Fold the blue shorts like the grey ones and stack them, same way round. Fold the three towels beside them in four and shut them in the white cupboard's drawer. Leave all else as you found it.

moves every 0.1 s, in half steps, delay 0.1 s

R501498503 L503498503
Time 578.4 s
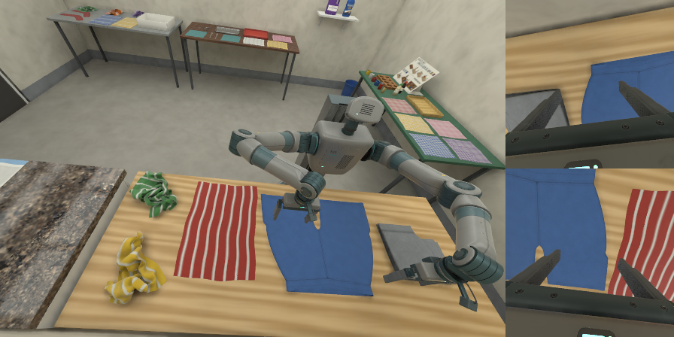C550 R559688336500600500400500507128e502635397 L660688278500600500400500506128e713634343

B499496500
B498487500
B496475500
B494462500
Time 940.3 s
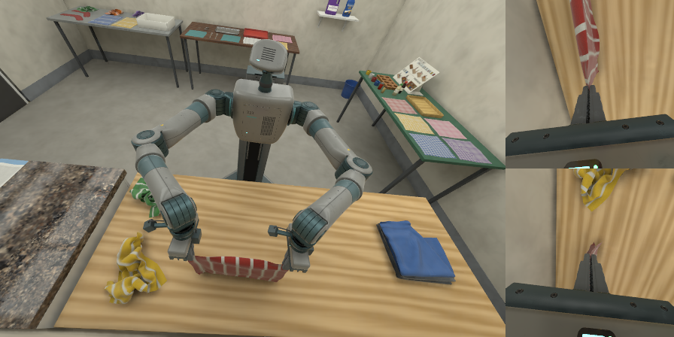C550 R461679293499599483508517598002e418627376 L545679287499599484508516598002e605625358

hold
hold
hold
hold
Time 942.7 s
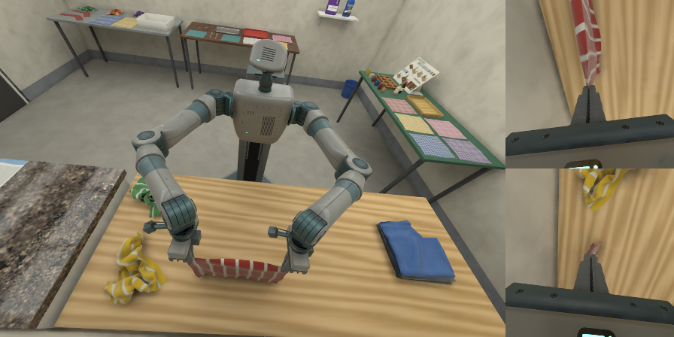C550 R461679292498598482508518598002e419628376 L545679286499598483508517598002e605626358

R502500513498500499500 L501502511498500499500
R503504524496500501500 L503504522496500501500
R504510539494500500500 L504510539494500500500
R504516552492500499500 L504514552491500501500
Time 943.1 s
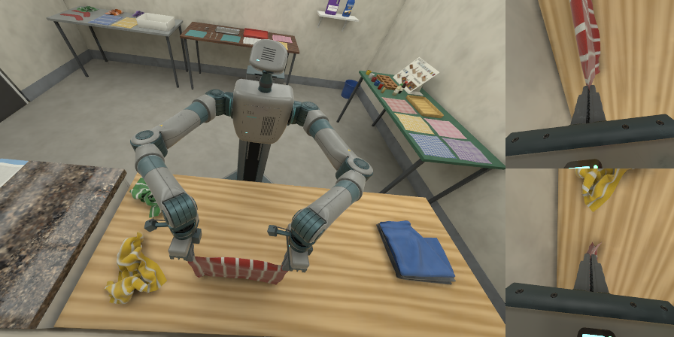C550 R461680294498598481508519598002e417628377 L545680287499598482508519598002e606626358

R506520559492500499500e451514526 L506520559491500501500
R505522563492500499500 L505522563491500501500
R505524563491500501500 L505524561491500501500
R505526563489500501500 L505524561491500501500
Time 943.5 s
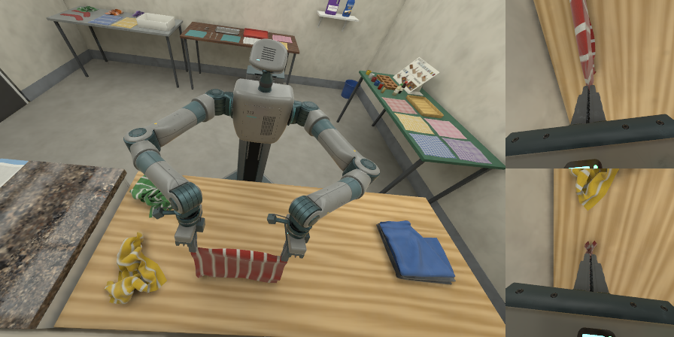C550 R462683303498597476508524597002e409630382 L546683296499597476508524597002e615629360

R505528561489500501500 L505526561489500503500
R505528561489500501500 L505528561489500503500e542518514
R505528561489500501500 L505528561489500503500e543514516
R505530561489500501500 L505530561489500501500
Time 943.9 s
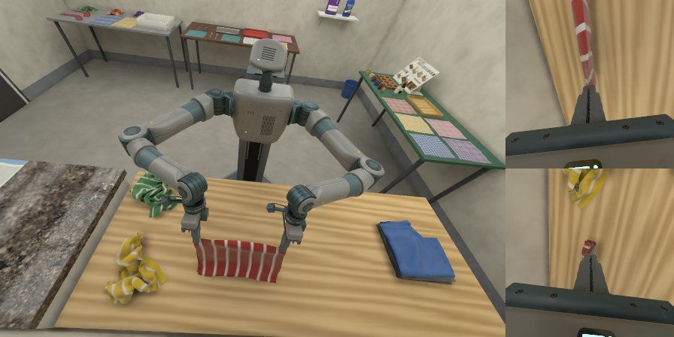C550 R463688312497595470508530595002e401633387 L547688305498595470507530595002e623632363

R504532558487500500500 L506532559489500501500
R505530556487500500500 L504532558489500501500
R505532556487500500500 L505534556489500501500
R505534556489500501500 L505536556487500500500
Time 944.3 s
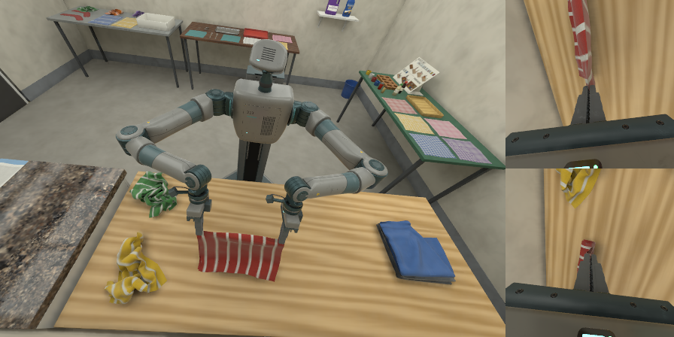C550 R463692320497593464508536593002e395636391 L547692313497594465507535593002e629634365

R505536554489500501500 L505536554489500501500
R504538552489500501500 L504536552489500501500
R504540552489500501500 L504540552489500501500
R503542549491500501500 L505542550491500501500
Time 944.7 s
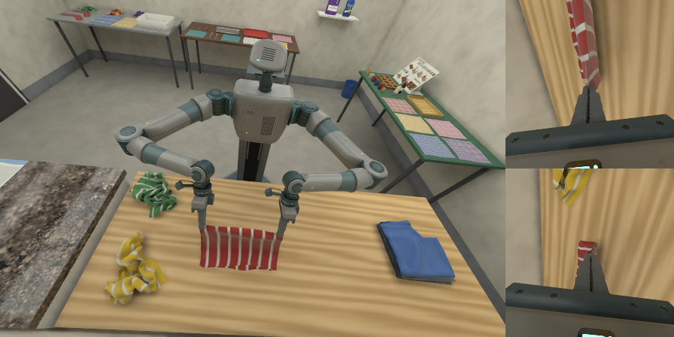C550 R464699329497591458507542590002e391641395 L548699322497591458507542591002e633638367

R505542550491500501500e484522516 L505544550491500501500
R505546548491500501500e489524513 L505544550491500501500
R503546547491500501500e489530515 L503546547491500501500
R503548547491500501500e489534515 L503548547491500501500
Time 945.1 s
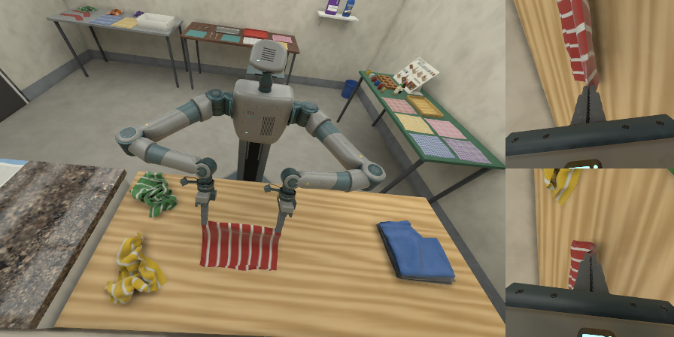C550 R465706336496588453507547588002e389645398 L549706330496589454507546588002e636643368

R504550546491500501500e491538514 L504548546491500501500
R505550544489500501500e493542515 L504550546489500501500
R505550544489500501500 L505548544489500501500
R503550543489500501500 L503550543489500501500
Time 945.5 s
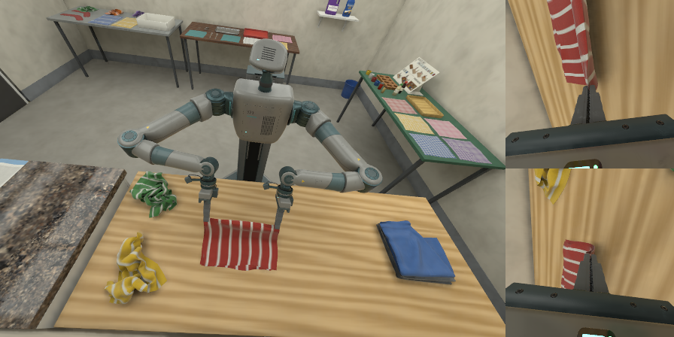C550 R465713342496586450507551586002e387650401 L549713336496586450506550586002e637649369

R503550541489500501500 L503550541489500501500
R504550539489500501500 L504552539489500501500
R504552539489500501500 L504552539489500501500
R505552537489500501500 L503552537489500501500
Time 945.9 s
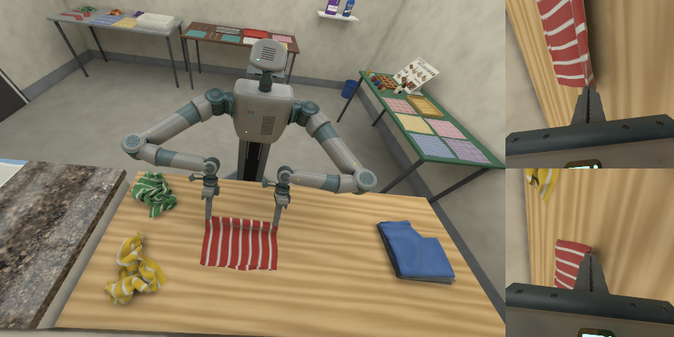C550 R466722349496583444507556583002e386657403 L550722343495583444506556583002e637657371

R503550535489500501500 L503550535490500499500
R503544530491500501500 L503544530492500499500
R501536523493500502500 L503536524494500500500
R501526517494500500500 L501526517494500500500e499522504
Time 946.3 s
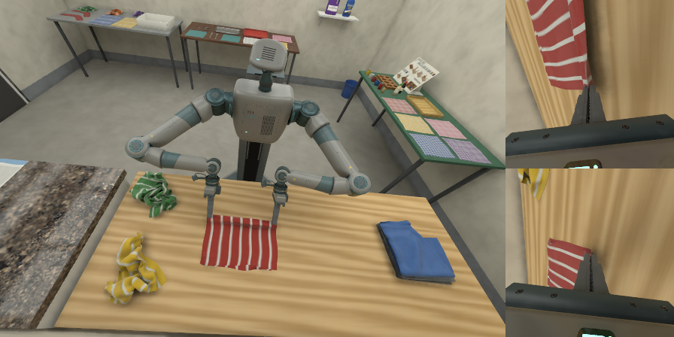C550 R466730354495580440506560580002e386665406 L550730348495580440506560580002e636665372

R501516511 L501516511496500501500
hold
L501502504
R501498503
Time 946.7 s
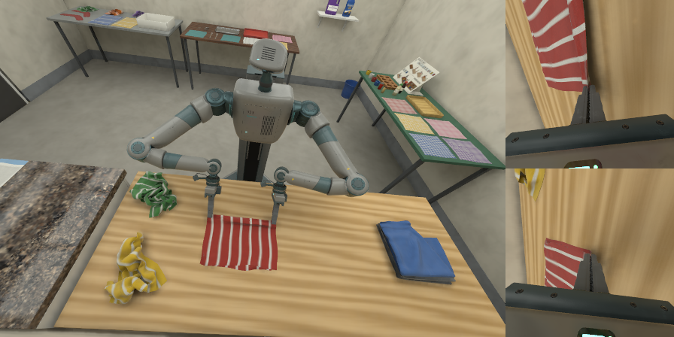C550 R466733356495579438506562578002e386669408 L550733349495579439506562578002e635668373

hold
hold
R502496507504500501520 L503496505503500499520
R501494515508500501521 L504494514506500500521
R504490533515500501500e499480489 L505490531515500499500
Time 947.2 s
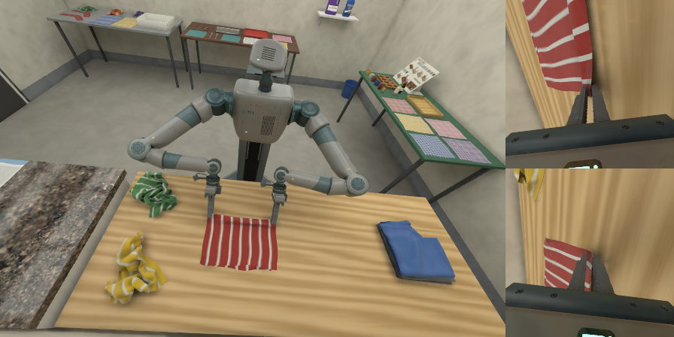C550 R466733356495579439506561579023e386669407 L550733350495579439506561579023e635668373

R505488548521500499500 L504488546520500498500
R504484546523500499500 L504484546524500497500
R503482535525500500504 L501482536524500497504
R505478518523500499500 L500478521524500497500
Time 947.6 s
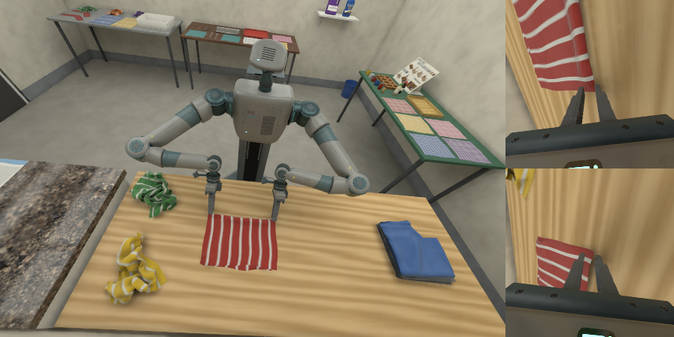C550 R467731362496585448507553585027e386666406 L551731356496585447507553585028e635666372

R508472509524500497503 L497472510523500499503
R512466502524500497500 L493466502523500499500
R516460497524500497504 L490460499523500499504
R520454492521500499500 L485454495523500499500
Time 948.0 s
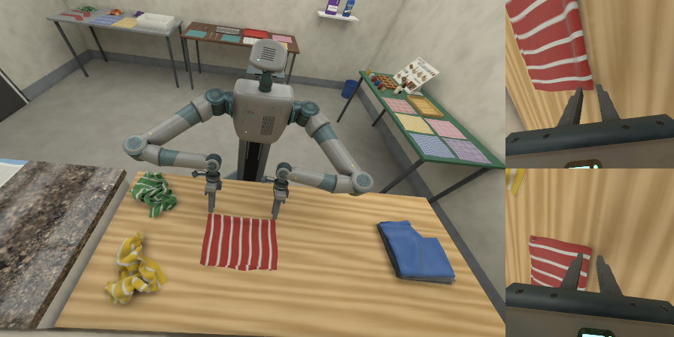C550 R468727364497591459507541591034e387660404 L550727357497591459507541591035e636661371

R521450488521500499504 L484450493521500499504
R521450486520500498500 L483450488520500498500
R522450484517500499500 L483452488517500499500
R519458487515500499500 L485458487515500499500
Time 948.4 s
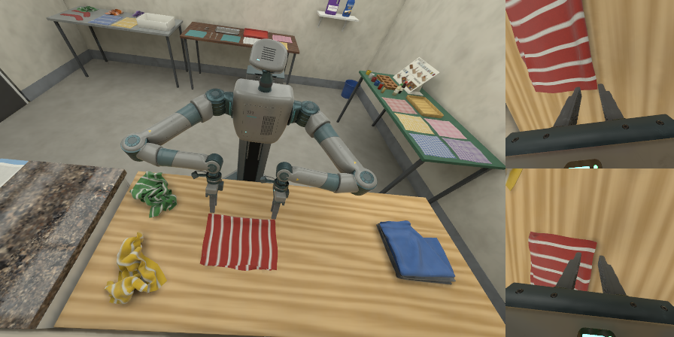C550 R471720361497595470507530595038e389654399 L548720355498595470508530595038e634654368

R514466488511500499500 L487466489511500499500
R511478493
L496488499
hold
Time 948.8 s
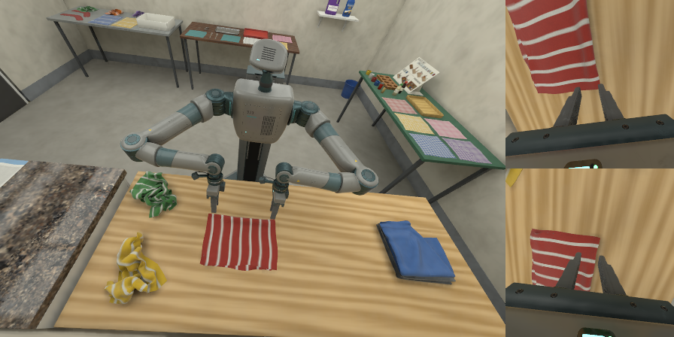C550 R473715359498597476507524597038e392650395 L546715354498597476508524597038e631650367

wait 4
R499500502
L502500501
R500500500
hold
hold
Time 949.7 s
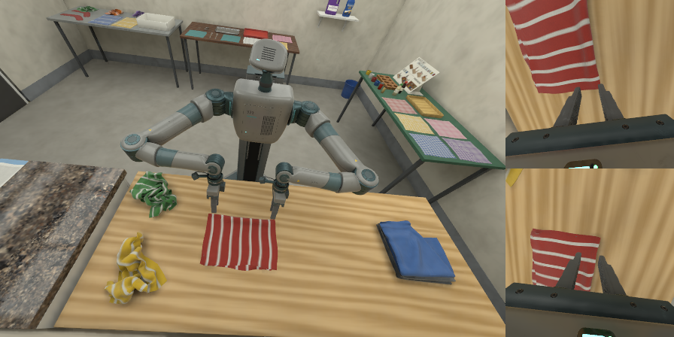C550 R473715359498597476507524597038e392650395 L546715353498597476508524597038e631650367

hold
hold
R502492494504500499504e506488494 L494492487504500501504
R505484485509500499508 L487484470508500501508
R507472471515500499500 L474472445515500499500e468474483
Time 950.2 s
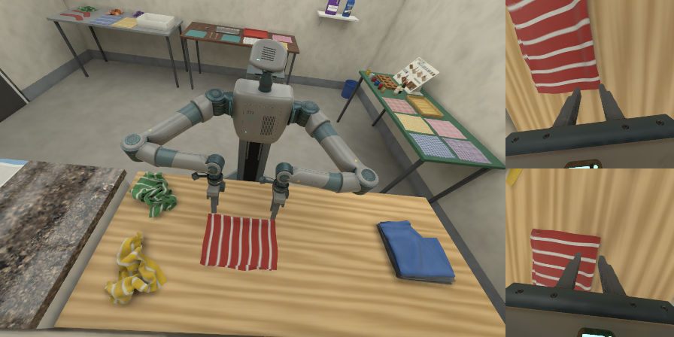C550 R473715359498597476507524597040e393650395 L546715353498597476508524597042e631650367

R511462459520500498504 L467464428520500498504e455466477
R511456453521500499500 L460458416523500499500
R512456451521500499503 L460456411523500499503
R515456454521500499500 L460456416521500499500
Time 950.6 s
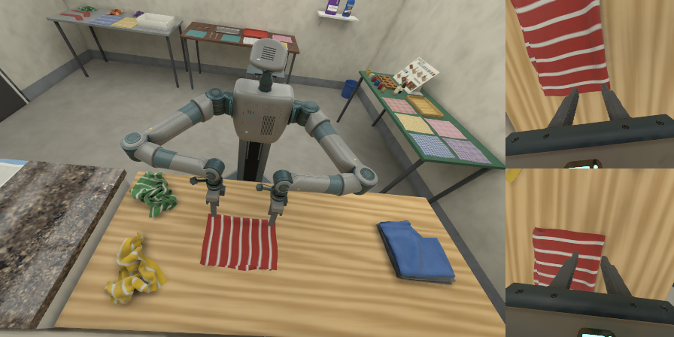C550 R474710353499599486508514599050e396645391 L541710343499599486508514599050e626645364

R513460460520500498500 L465458426519500500500
R512466468516500497500 L471468442515500501500
R507474477511500497500 L478474457511500499500
R504484487 L487484475
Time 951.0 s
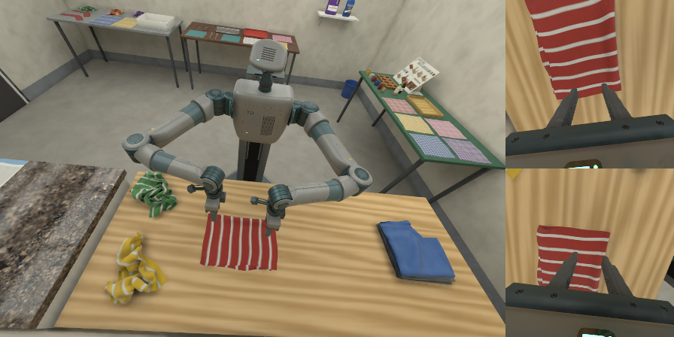C550 R476704346500600497508503600053e401642387 L535704330500600498508502600053e615641360

L494490487
hold
R502496501
hold
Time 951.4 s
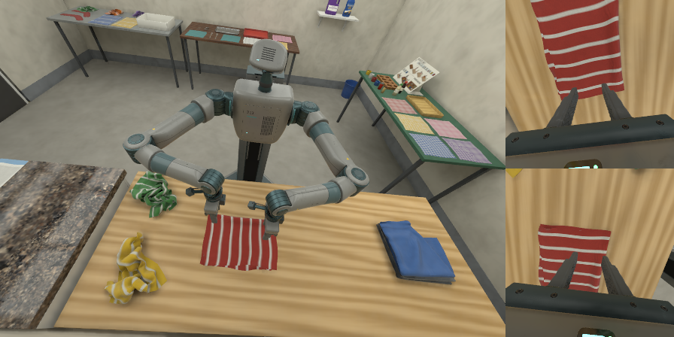C550 R477702344500600500508500600053e402641386 L533702327500600500508500600053e612640359

hold
R487492502499500508500 L509492505
R467486504499500516500 L516486509
R441474506498500527500 L526474517
R422468508495500534500e499446502 L534468524
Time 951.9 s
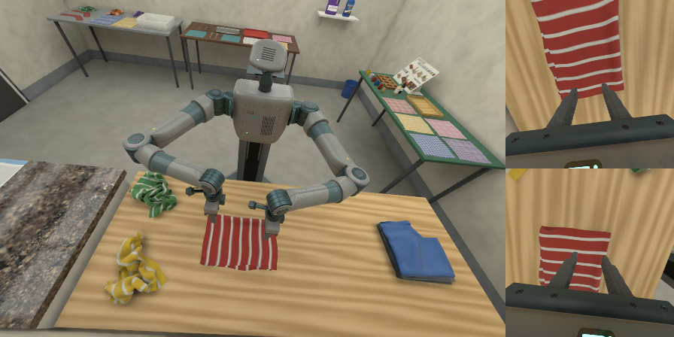C550 R475702344497600500508501600053e403640385 L534702327500600500508500600053e613640359

R408462510495500541500e498418506 L539462528
R402458510494500544500e502400507 L542460526
R400456510494500544500e505388512 L542458526
R400456510494500544500e511390512 L544458527
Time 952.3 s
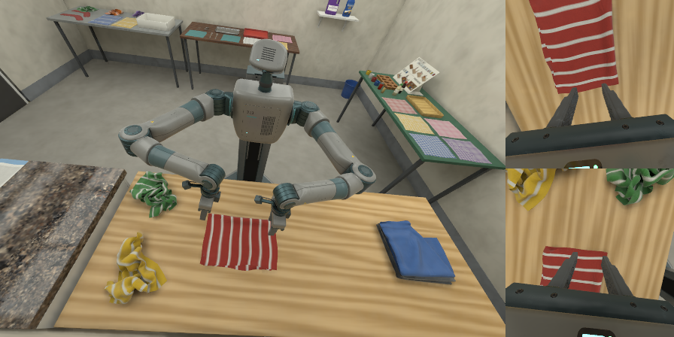C550 R462697345478597497507505600053e402629387 L539697331500600500508500600053e619638361

R398456509496500545500e517390514 L543458529
R400458510496500545500e521400513 L543460529
R406460509495500542500e517422512 L539462528
R417462509494500538500 L537466523
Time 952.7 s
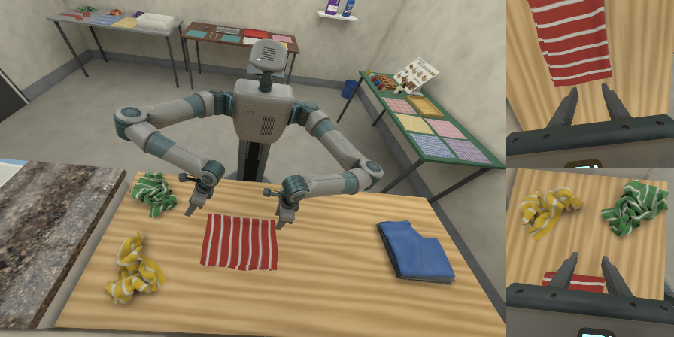C550 R446690346455589494505509599053e403612389 L546690335500600500508500600053e625634363

R433470506496500530500 L527472519
R450478505497500522500 L520480515
R469486505 L511486510
R484492503
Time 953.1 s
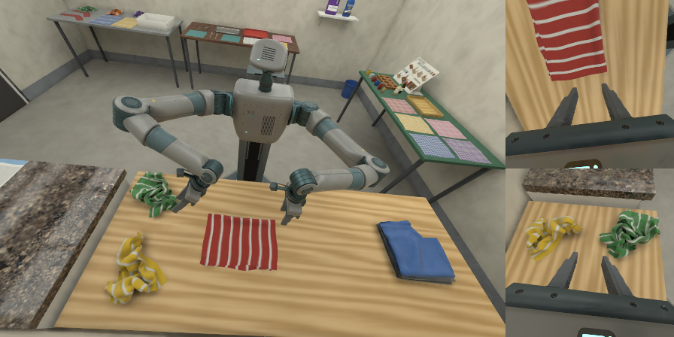C550 R434685347440580492503512599053e404605391 L551686338500600500508500600053e630632366

hold
hold
hold
hold
B495500500
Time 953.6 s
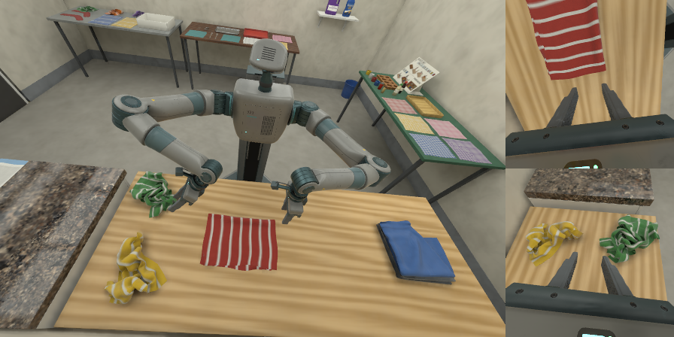C550 R432685347438578492503513599053e403604391 L552685338500600500508500600053e631631366

B486500500
B474500500
R501492511499500502500 B464500500
B455500500
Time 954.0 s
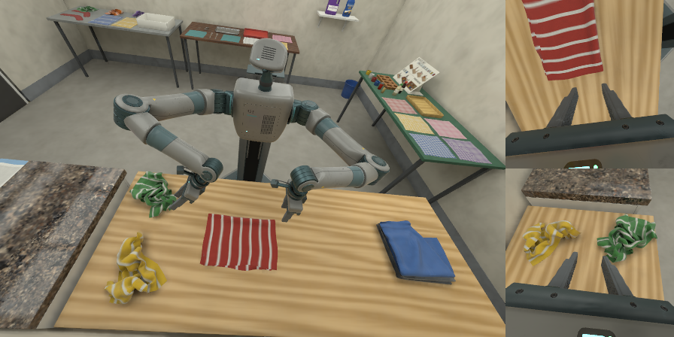C550 R433685351438578492503512599053e404604397 L552686342500600501508499600053e631631371

B447500500
B441500500
B436500500
B433500500
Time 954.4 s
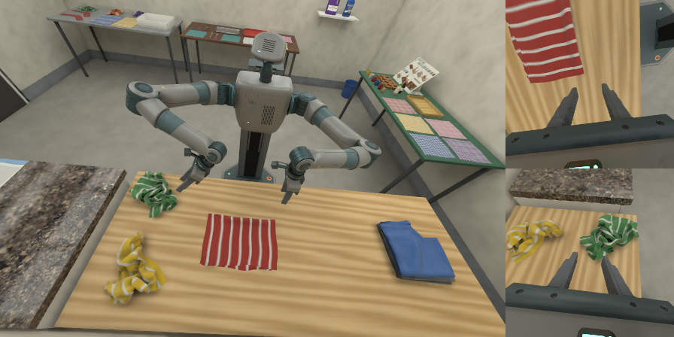C550 R434685374437577492503512599053e406604418 L554685365500600500508500600053e633631393

B431500500
B431500500
B432500500
B435500500
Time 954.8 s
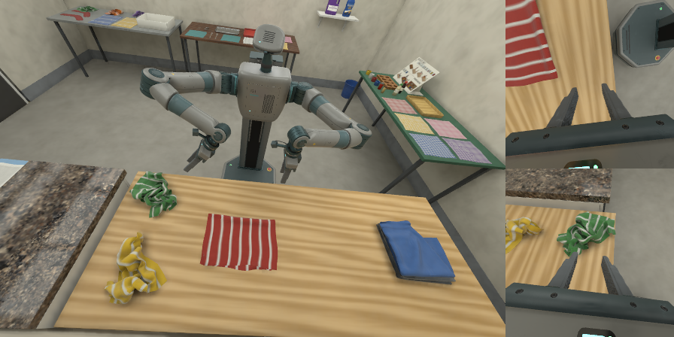C550 R436684403437577492503512599053e408604447 L556685394500600500508500600053e635631422

B440500500
B447500500
B455500500
B464500500
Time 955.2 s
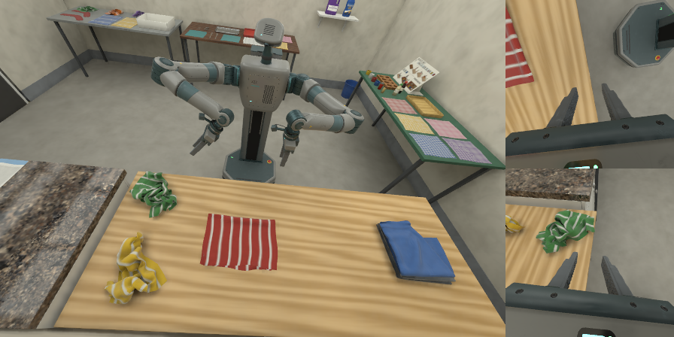C550 R438684429437577492503513599053e410605473 L558685420500600500508500600053e637632447

B473500500
B483500500
hold
hold
